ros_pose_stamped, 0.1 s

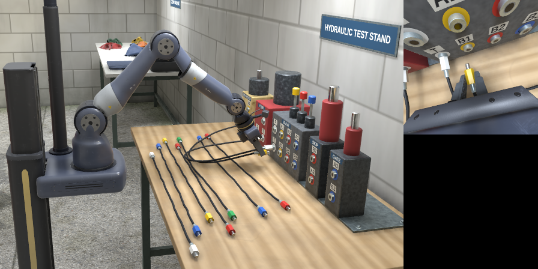R 691 -34 67, 50 0 -86, 0 -100 0, 20. Base. Camera 47 -1688 694, 23 92 -30, 97 -23 2
pose: {position: {x: 0.6909, y: -0.0344, z: 0.0667}, orientation: {x: -0.965, y: -0.001, z: -0.261, w: 0.002}}
gripper: {position: 0.0201}
base: {forward: 0.0000, left: 0.0000, turn_left: 0.000}

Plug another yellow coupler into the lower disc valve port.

pose: {position: {x: 0.6996, y: -0.0415, z: 0.0663}, orientation: {x: -0.966, y: -0.005, z: -0.257, w: 0.004}}
gripper: {position: 0.0000}
base: {forward: 0.0000, left: -0.0001, turn_left: 0.000}
